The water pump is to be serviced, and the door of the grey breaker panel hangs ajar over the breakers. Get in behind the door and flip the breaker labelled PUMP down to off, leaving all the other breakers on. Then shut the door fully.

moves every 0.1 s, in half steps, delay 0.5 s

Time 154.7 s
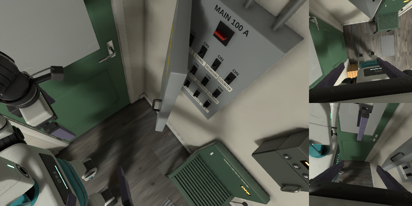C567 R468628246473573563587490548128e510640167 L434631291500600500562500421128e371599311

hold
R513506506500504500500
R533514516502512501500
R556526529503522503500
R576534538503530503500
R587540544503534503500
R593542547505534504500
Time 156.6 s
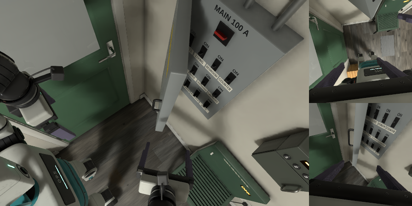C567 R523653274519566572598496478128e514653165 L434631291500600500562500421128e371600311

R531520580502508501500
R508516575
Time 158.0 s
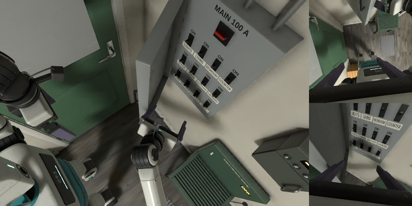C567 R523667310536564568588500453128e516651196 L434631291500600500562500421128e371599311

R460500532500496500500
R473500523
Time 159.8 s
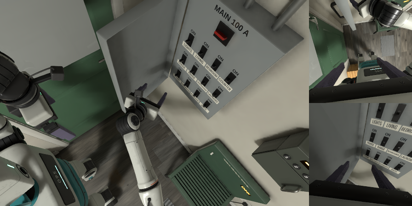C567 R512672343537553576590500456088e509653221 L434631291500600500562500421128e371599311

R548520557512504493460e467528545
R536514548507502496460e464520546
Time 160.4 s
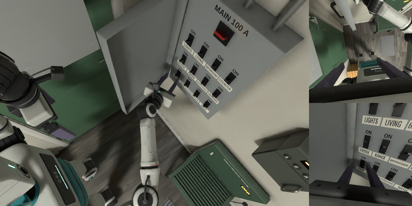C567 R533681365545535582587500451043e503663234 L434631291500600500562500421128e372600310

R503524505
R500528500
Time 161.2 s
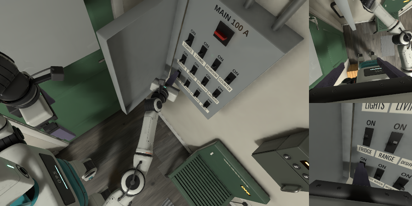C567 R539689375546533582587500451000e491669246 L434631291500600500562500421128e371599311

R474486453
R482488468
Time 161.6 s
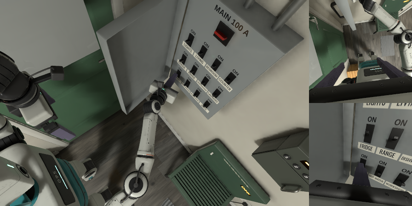C567 R538690373547532582587499451000e494670244 L434631291500600500562500421128e371599311

hold
R494494477498502501500 L506498514504504493460
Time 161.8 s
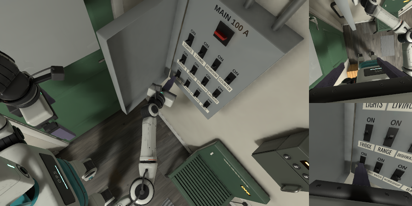C567 R535690368547532582587500451000e499671239 L434631291500600500562500421128e371599311

R487490451495504505500 L514494531508506486460
R482484426492504506500 L522492548510510480460
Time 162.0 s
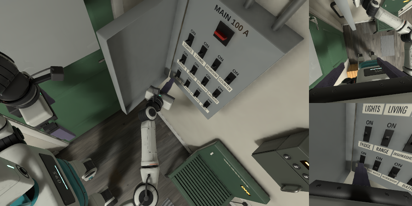C567 R534689365547532582587500451000e503670234 L434631291500600500562500421128e371599311

R476482410490504507500e538468434 L529490560513512475500e473510523
R479480400489506509500 L531490567515512471460e468516531
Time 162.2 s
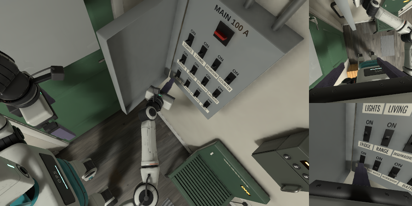C567 R534689365546533582587500451000e503670234 L434631291500600500562500421128e371599311

R484480396487506509500 L531488567515514471460e473524542
R492480396487506509500 L532488569516514471460e475528545
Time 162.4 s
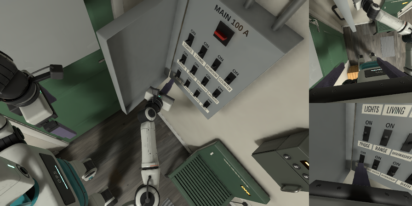C567 R533688362547534581587500450000e504670233 L435630293504600502560499420128e371600311

R499478396487506509500 L534488570516512471460e476532549
R504478393488504507500 L532488569517514469472e477538552
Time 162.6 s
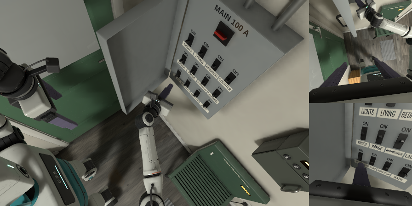C567 R530686353547538580586500449000e508668227 L438629299512599506557498418096e369601314

R507480394488504507540 L534488570515514469500e480544555
R509480395489506509540 L537490573515514471500e490550555
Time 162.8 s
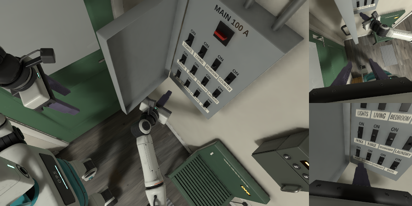C567 R528684342548542577585501447000e512665219 L441628306523597510553496415057e365602317

R511478395490506507540 L545492575515512471500e494548550
R511480395488506507540 L559494571513510475500e500536535
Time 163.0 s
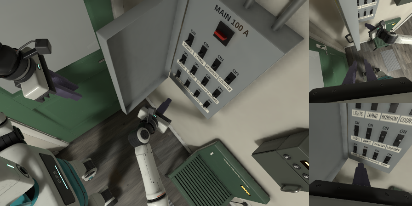C567 R528682330548547574584501445000e515662211 L445627314534593515548496412018e363605322

R509478395487506509540 L571496564512510479500
R509480403490504507540 L578500547508506486500
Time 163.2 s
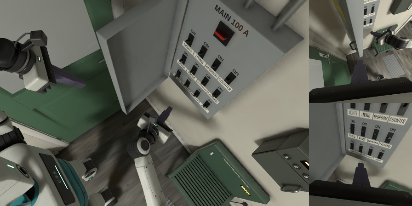C567 R528679319548551571583500444000e517659202 L448626322545587518542497409000e360609328

R509484417492504506540 L577502530505504489500
R507488440493504504540 L572504502504502493500
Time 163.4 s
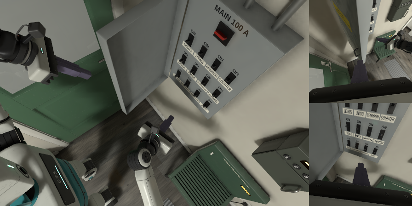C567 R529677307548555568581501442003e518657193 L453625330556581520537497407000e359615334

R502492463495502503533 L566504479502500494500
R501496482 L573508463502500492500e540482482
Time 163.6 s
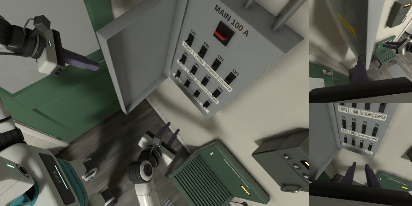C567 R530675296548558565580500440046e518656184 L460624338563574521533499406000e359619338

L582514455503500490500
L583516455503500490500
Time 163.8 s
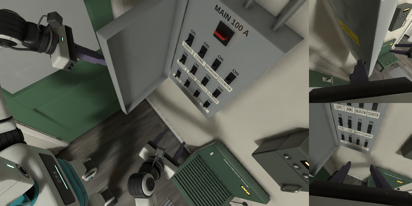C567 R531673286548561563579500439085e517655176 L468624343567571522531499405000e362621340

L586516460502500492500
L588518469503500490500
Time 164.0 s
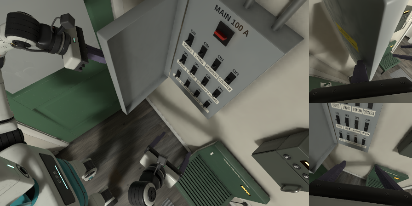C567 R532672280548563561579500438125e516655171 L476624342569569522530500405000e367621340

L591520474503500490500
L592522485503500490500
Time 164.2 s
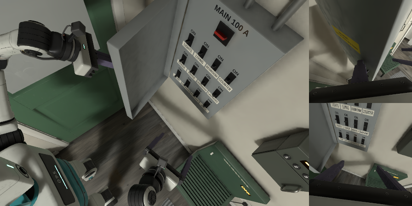C567 R532671279548564561579500438128e516655169 L484626338571567523530500405000e372619338

L594522491503500490500
L594522500503500490500e563512474
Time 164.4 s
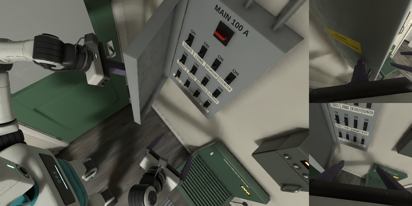C567 R532671279548564560579500438128e516655169 L493627333573564523531500405000e377617336

L594524506503500488500
L591524516503500488500
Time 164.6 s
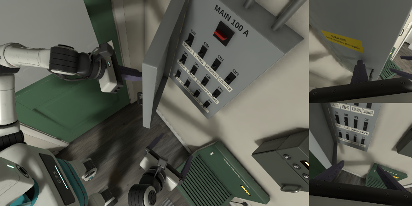C567 R532671279548564560579500438128e516655169 L503629330575562524531500405000e384617334

L589526523503500488500
L584528532503500488500
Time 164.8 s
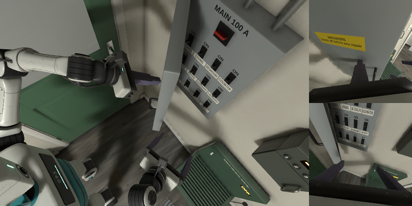C567 R532671279548564560579500438128e516655169 L513631328577559525531500405000e392617332

L579528537503500490500
L564524537505498491500
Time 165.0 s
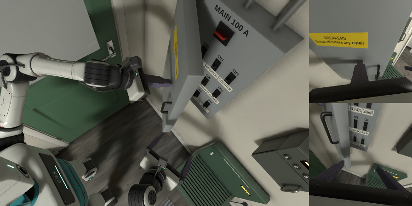C567 R532671279548564560579500438128e516655169 L524634328579556525531500405000e399619329

L549518533504498493500
L534512526502500494500
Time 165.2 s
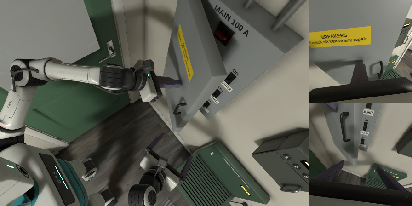C567 R532671279548564560579500438128e516655169 L534637330581553526531500405000e406622326

L526508520502500494500
L520508516
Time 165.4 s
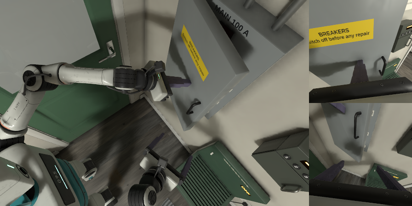C567 R532671279548564560579500438128e516655169 L543640333583550526530500405000e413626324

L515506513501500496500
L509502507
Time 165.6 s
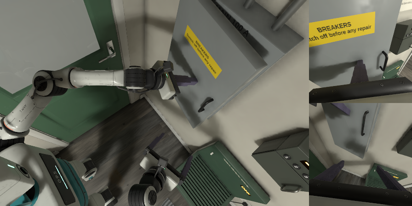C567 R532671279548564560579500438128e516655169 L549642337584547527531500405000e419631322

hold
hold
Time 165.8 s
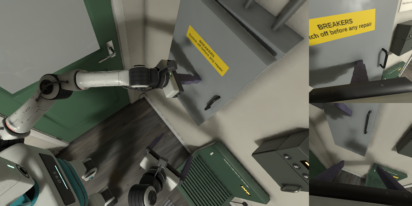C567 R532671279548564560579500438128e516655169 L552644340585546527531500405000e423634320

hold
L483498495498500506540
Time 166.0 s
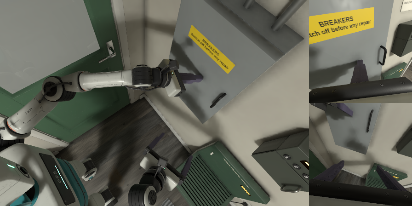C567 R532671279548564560579500438128e516655169 L555645341585544528531500405000e425636319

L462496489497500510540
L441494481496500513540
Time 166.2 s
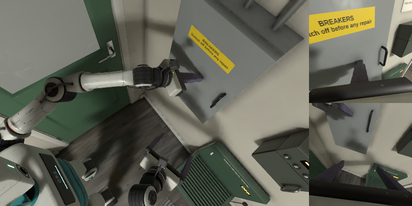C567 R532671279548564560579500438128e516655169 L555645342586544528531500405000e425636319

L426494477495500519540
L418494474492500521540
